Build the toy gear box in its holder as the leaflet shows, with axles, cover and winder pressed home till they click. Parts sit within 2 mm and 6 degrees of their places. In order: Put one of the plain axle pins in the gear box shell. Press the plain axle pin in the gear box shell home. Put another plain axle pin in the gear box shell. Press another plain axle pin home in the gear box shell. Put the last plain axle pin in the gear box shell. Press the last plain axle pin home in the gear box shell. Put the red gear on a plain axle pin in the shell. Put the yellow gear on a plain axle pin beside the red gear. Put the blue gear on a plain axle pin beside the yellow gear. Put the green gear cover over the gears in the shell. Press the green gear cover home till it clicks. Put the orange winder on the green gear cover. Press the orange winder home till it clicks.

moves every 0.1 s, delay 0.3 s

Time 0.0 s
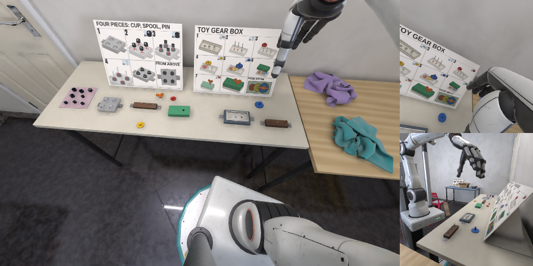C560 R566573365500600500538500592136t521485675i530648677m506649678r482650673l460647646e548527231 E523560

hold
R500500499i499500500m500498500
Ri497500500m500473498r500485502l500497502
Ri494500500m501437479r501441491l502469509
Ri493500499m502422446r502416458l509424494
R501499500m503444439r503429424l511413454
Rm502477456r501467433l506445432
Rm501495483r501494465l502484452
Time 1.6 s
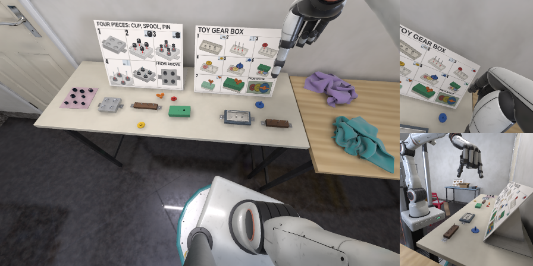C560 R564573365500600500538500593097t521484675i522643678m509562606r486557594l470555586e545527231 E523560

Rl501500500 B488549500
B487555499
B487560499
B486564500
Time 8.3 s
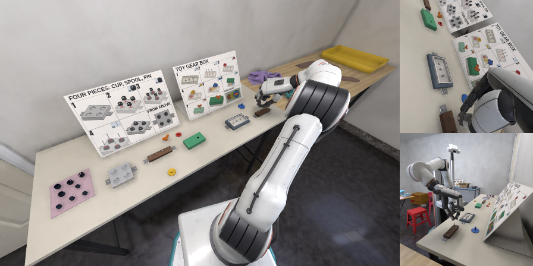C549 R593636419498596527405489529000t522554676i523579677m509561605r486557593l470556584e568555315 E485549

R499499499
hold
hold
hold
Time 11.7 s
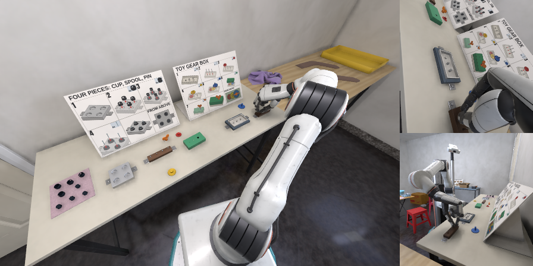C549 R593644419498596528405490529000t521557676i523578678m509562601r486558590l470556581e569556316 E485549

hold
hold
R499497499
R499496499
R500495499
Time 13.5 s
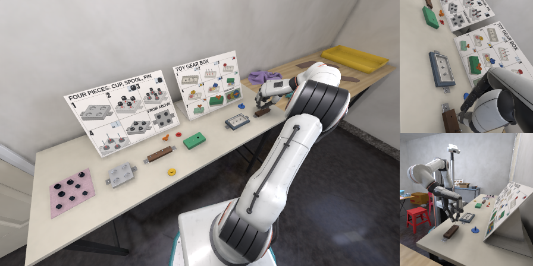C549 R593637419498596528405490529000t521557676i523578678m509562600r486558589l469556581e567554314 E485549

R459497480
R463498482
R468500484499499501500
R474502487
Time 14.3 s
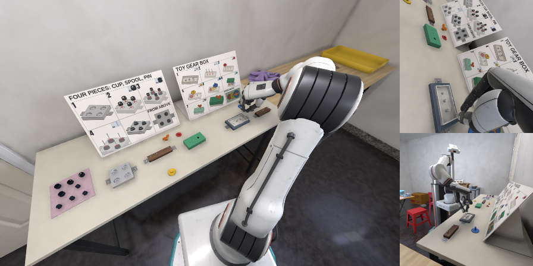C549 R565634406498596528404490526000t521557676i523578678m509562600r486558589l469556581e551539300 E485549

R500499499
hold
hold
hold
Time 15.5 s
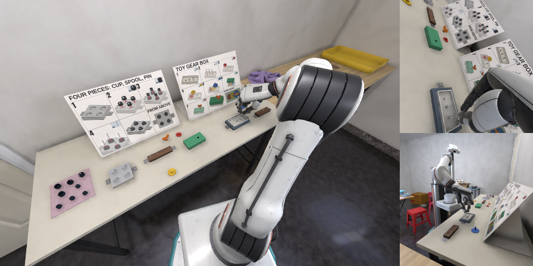C549 R563636406497596528404490525000t522557677i523578678m509562600r486558589l469556581e551539300 E485549

R500504499
R500501499
hold
hold
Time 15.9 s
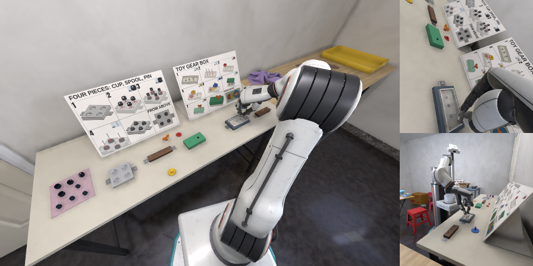C549 R563639406497596528404489525000t522557677i523578678m509562600r486558589l469556581e552540301 E485549

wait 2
R499500499
R499501499
R499502500
R499503501
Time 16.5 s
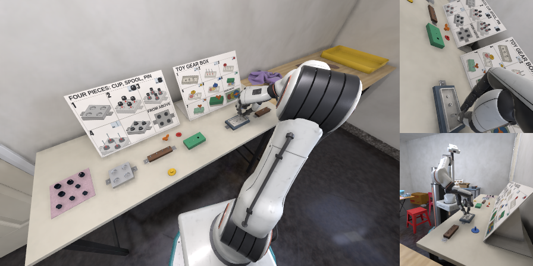C549 R563639406497596528404490525000t522557677i523578678m509562600r486558589l469556581e552540301 E485549

R499506500
R500507499
R500506498
R500504498
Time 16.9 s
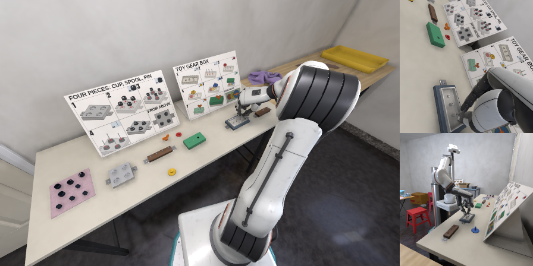C549 R563641406497596528404490525000t522557677i523578678m509562600r486558589l469556581e552540302 E485549

R500502499
hold
hold
hold
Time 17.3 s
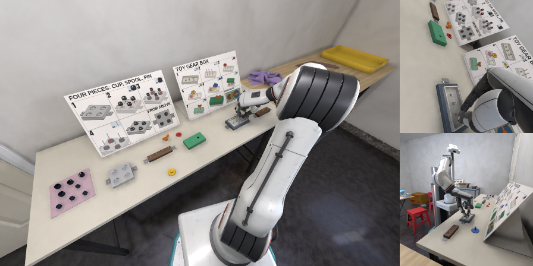C549 R563643406497596528404490525000t522557677i523578678m509562600r486558589l469556581e553541303 E485549

Rt500502500i500499500
Rt500501500i500499500
Rt500499500i500501500
Rt500498500i500502500
Rt500497500i500503500
Rt500497500i499503500
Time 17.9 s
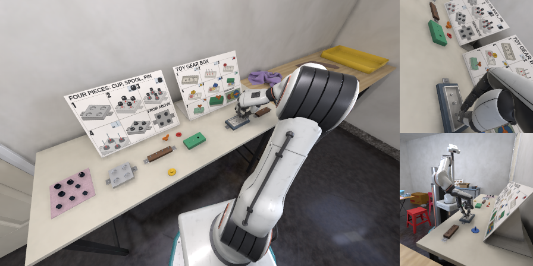C549 R563643406497596528404490525000t522556677i523579678m509562600r486558589l469556581e553541303 E485549

Rt500496500m500500502r500500502l500500501
Ri500501500m500500503r500500503l500500502
Rm500500503
Rt500500499m500500503r500500503l501500502
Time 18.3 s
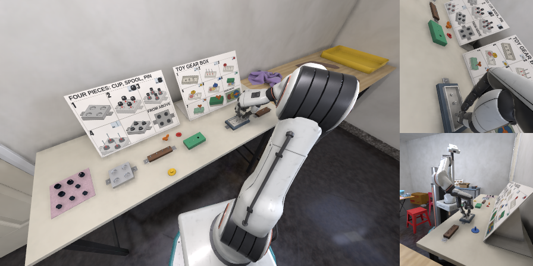C549 R563643406497596528404490525000t521553677i523581678m509562600r486558589l469556581e553541303 E485549

R500497499499500500500r500499502l501500502
R500492499m500500502
R501489500496499503500
R505489501492499508500
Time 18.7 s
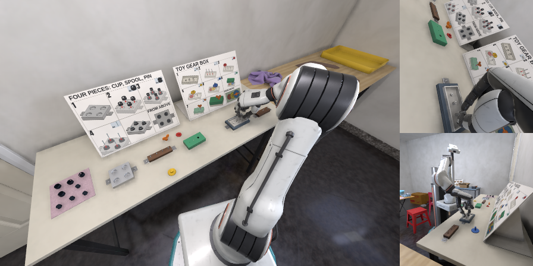C549 R563643406497596527404490525000t521552676i523582678m509562604r486557593l470556583e553541303 E485549

R510494501490499510500
R511498501490499509500
R508500500492499507500
hold
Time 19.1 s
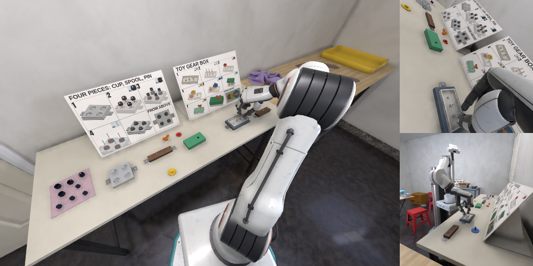C549 R565639406488598518405483525000t521552676i523582678m509562605r486557594l470556584e557545308 E485549

R501499499
R500499499
hold
hold
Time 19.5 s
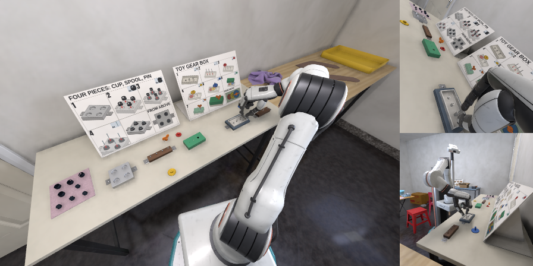C549 R567639405481598511406479526000t521552676i523582678m509562605r486557594l470556584e560549312 E485549

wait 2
R500501499
R500503499
R499506499
R499507499
R500510499
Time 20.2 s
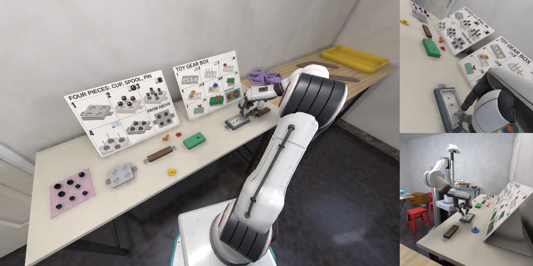C549 R567640406481598511406479526000t521552676i523581678m509562605r486557594l470556584e561549313 E485549

R500512499
R500512499i499502501
hold
hold
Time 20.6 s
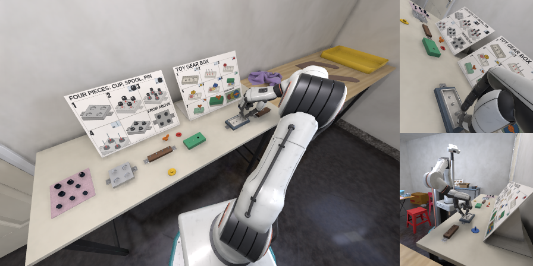C549 R567641406480597511406478526000t521552676i523580677m509562605r486557594l470556584e561550313 E485549

Ri499503501
hold
R500509499
R500503499
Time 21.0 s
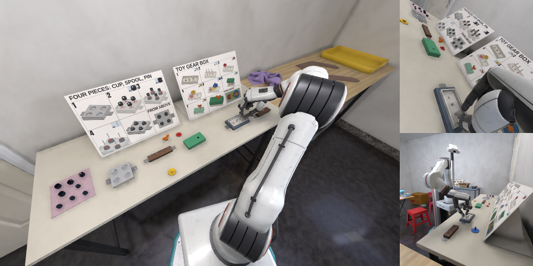C549 R567641406480597512406478526000t521552676i523581678m509562605r486557594l470556584e561550313 E485549

R500497499
R499492499
R504487502501500498500
R512486506502501497500i500499500
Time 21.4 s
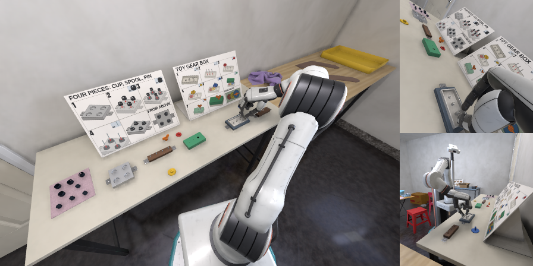C549 R567640406481598511406479526000t521552676i522583679m509562605r486557594l470556584e561549313 E485549

R522490510503501497500
R530495515505501496500
R534498517506502495500
R535499518506502494500
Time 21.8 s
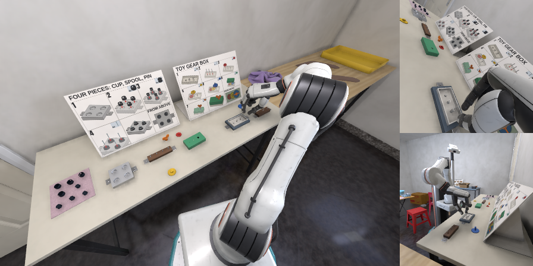C549 R573636408484598514405481526000t521552676i522583679m509562605r486557594l470556584e562550313 E485549

R534500517506502494500
R531501516506502495500
R525501513505501496500
R521501510504501496500
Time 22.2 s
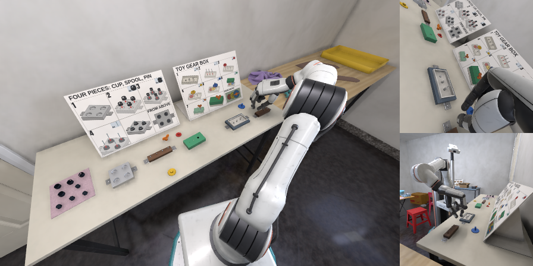C549 R588635417492597521405486527000t521552676i522582679m509562605r486557594l470556584e568556317 E485549

R516502508503501497500
R511503505502501498500
R506503503
R502501501
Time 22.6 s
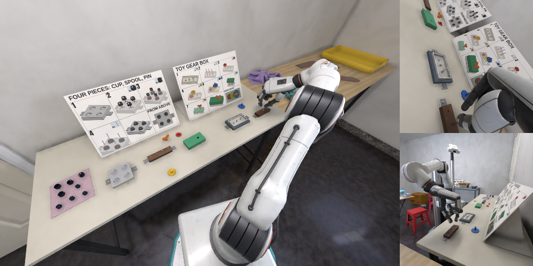C549 R598636422497596526405489528000t521552676i522582679m509562605r486557594l470556584e572561319 E485549

R500500500501500499500
R500499499
hold
hold
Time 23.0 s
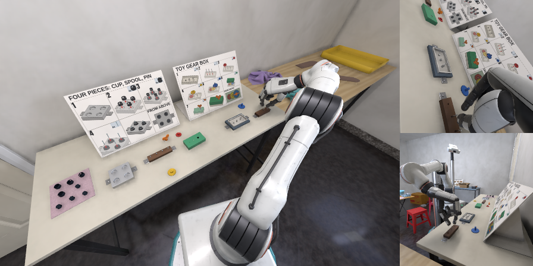C549 R600638423498596527405490528000t521552676i522582679m509562605r486557594l470556584e573562320 E485549

hold
R499502498
R499506498
R500509498
R500509499
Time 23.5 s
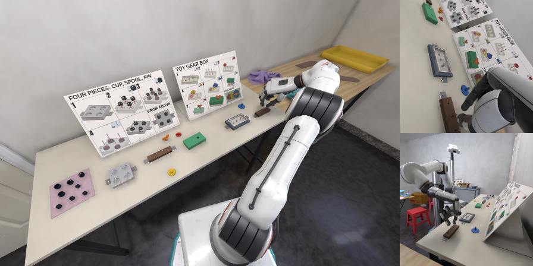C549 R600638423498596528405490528000t521552676i522582679m509562605r486557594l470556584e573562320 E485549

R499509499
R499507499
R499505499
R499503499
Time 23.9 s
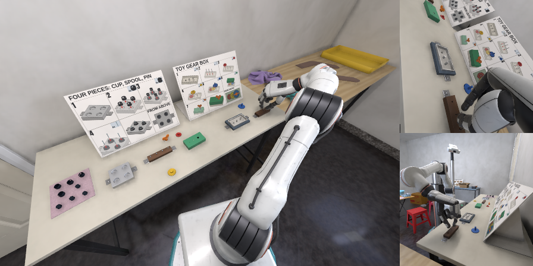C549 R601643423498596527405490528000t521552676i522582679m509562605r486557594l470556584e573563320 E485549

hold
hold
Rt500501501i500496500
Rt500503501i501493500
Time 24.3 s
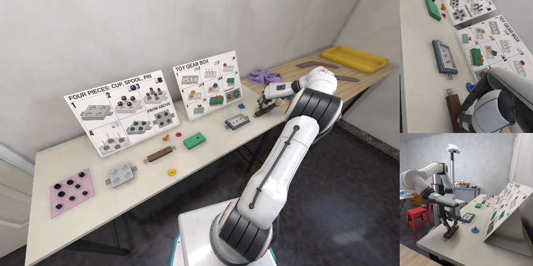C549 R600645423498596528405490528000t521552676i522582679m509562605r486557594l470556584e573563321 E485549

Rt500504500
Rt500506499i501494499
Rt500502499
Rt501503499i501496499m500500498r500501498l500500499
Rm500500496r500501497l500500498
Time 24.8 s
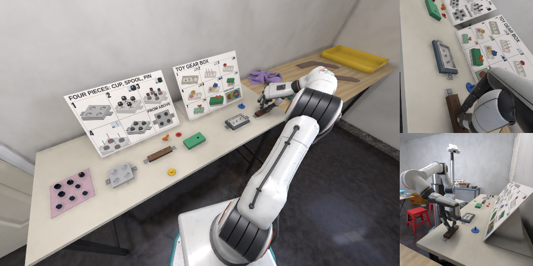C549 R600644423498596528405490528000t521554677i523576679m509562605r486557594l470556584e573563321 E485549

Rr500501497l500500497
Ri500497499m500500497r500500497
hold
hold
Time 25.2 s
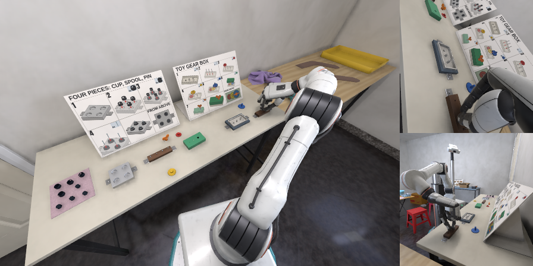C549 R600645423498596528405490528000t521555677i524575679m509562602r486558591l469556583e573563321 E485549

hold
R500498499
R500496499
R499495499
R499493499
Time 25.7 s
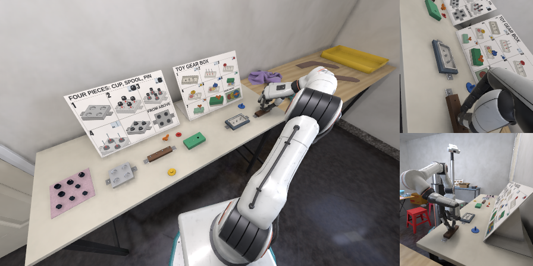C549 R600644423498596528405490528000t521555677i523575679m509562601r486557589l469556581e573563321 E485549

R499491499
R499489499
R499488499
R500488499
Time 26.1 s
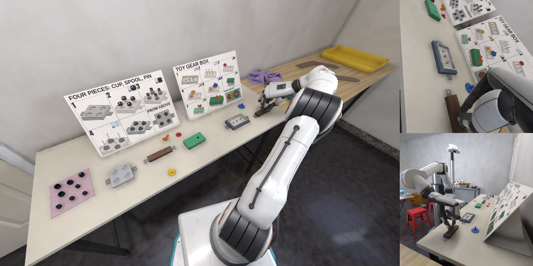C549 R600643423498596528405490528000t521555677i523575679m509562601r486557589l469556581e573563320 E485549

R500492499
hold
hold
R491493495
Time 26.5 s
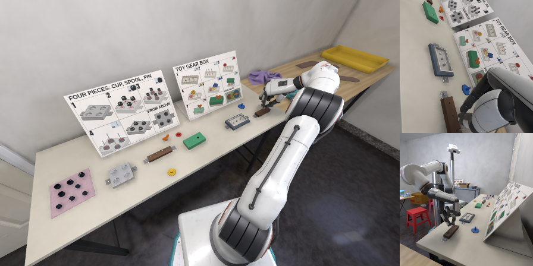C549 R601638423498596528405490528000t521555677i523575679m509562601r486557589l469556581e573562320 E485549

R482487490
R471486485500499500500
R464493482
R458497479500499500500
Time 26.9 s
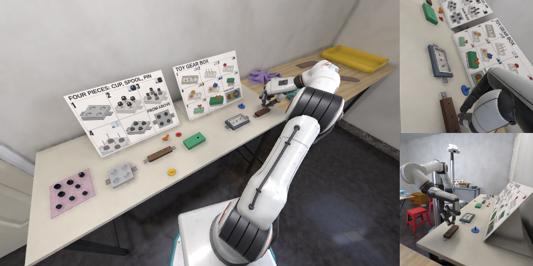C549 R598636422498596528405490528000t521555677i523575679m509562601r486557589l469556581e570558317 E485549

R457498478
R457498478
R460498480499498501500
R465499482
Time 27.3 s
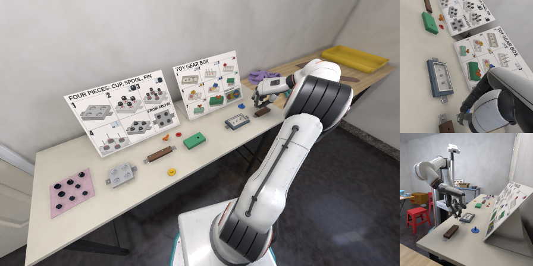C549 R582634414498596528404490527000t521555677i523575679m509562600r486557589l469556581e559546308 E485549

R469501484
R475502487
R479504489
R486507492500499501500
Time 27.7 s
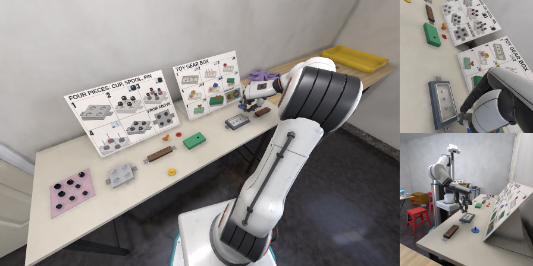C549 R565634406498596528404490526000t521555677i523575679m509562600r486557589l469556581e551539300 E485549

R492508495
R496505498
hold
hold
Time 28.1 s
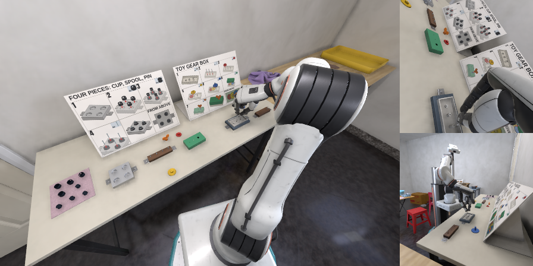C549 R557636403497596528404490525000t521555677i523575679m509562600r486557589l469556581e548537297 E485549

hold
R501503499
R501507499
R500506499
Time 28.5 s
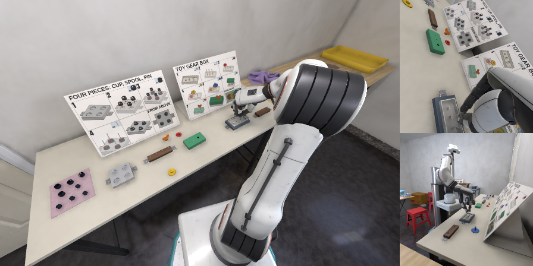C549 R557637402497596528404490525000t521555677i523575679m509562600r486557589l469556581e548537297 E485549

R500503499
R500501499
hold
hold
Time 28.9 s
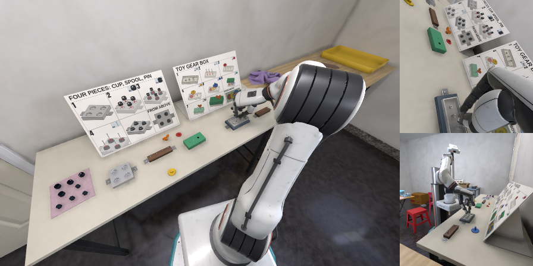C549 R557640402497596528404490525000t521555677i523575679m509562600r486557589l469556581e549538298 E485549

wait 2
R499501499
R499502499
R499502500
R499502501
R499504500
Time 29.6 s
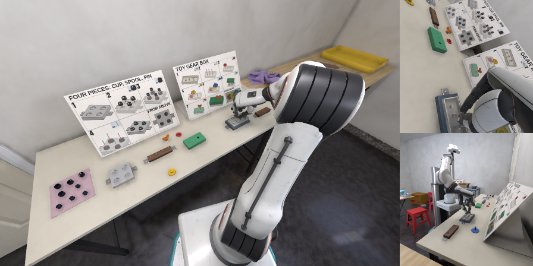C549 R557641402497596528404490525000t521555677i523575679m509562600r486557589l469556581e549538298 E485549

R500505499
R500505499
R500503499
hold
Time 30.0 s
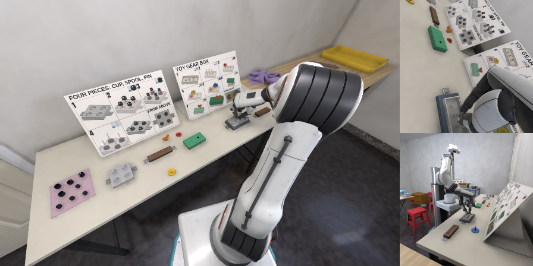C549 R557642403497596528404490525000t521555677i523575679m509562600r486557589l469556581e549538299 E485549

hold
Rt500502499m500500499l501500499
Rt500501500i500499500m500500499l500500499
Rt500499500i500501500m500500501l500500501
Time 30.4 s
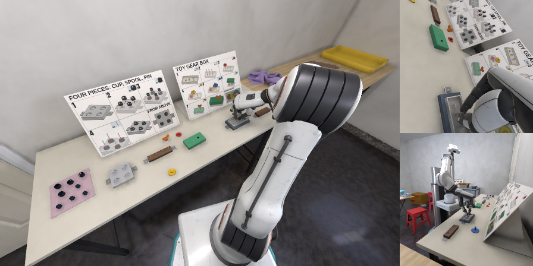C549 R557644403497596528404490525000t521555677i523575679m509562600r486557589l469556581e549538299 E485549

Rt500499500i500501500m500500501l500500501
Rt500498500i500502500
Rt500497500i499503500
Rt500496500i499504500
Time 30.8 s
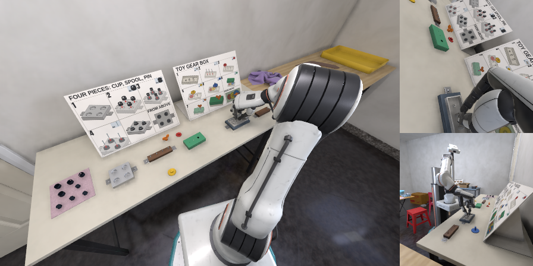C549 R557644403497596528404490525000t521554677i523576679m509562600r486557589l469556581e549538299 E485549

Rt500498500i499505500m500500502r500500502l500500501
Rt501500500m500500503r500500503l500500502
Ri500502500
R500499499t500501500m500500502r499500503l501500502
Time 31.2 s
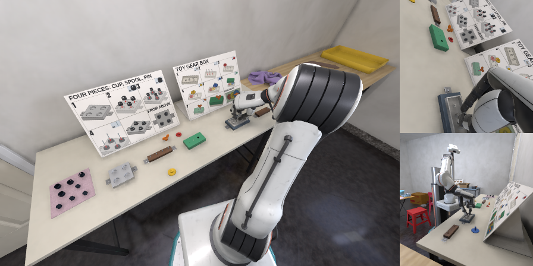C549 R557644403497596528404490525000t521550677i523579679m509562601r486557589l469556581e549538299 E485549

R500494499499500500500t500501500m500500502
R501488499498500502500
R504487500494499505500r500500501
R509491500490499508500
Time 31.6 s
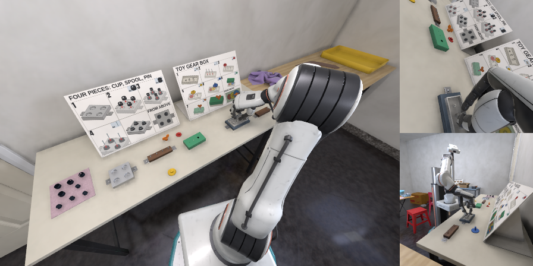C549 R557644402497596527404490525000t521551677i523582679m509562604r486557593l470556584e549538299 E485549

R512496501489499510500
R512499501491499509500
R507501500494500505500
hold
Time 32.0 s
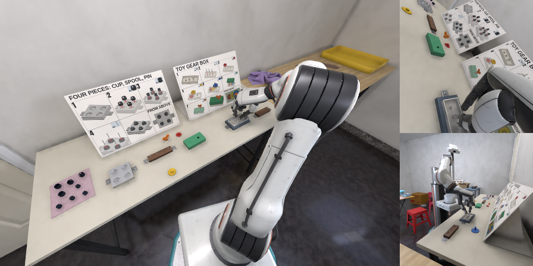C549 R559639402488598518405484525000t521551677i523582679m509562605r486557594l470556584e554542305 E485549

R500499499
hold
hold
hold
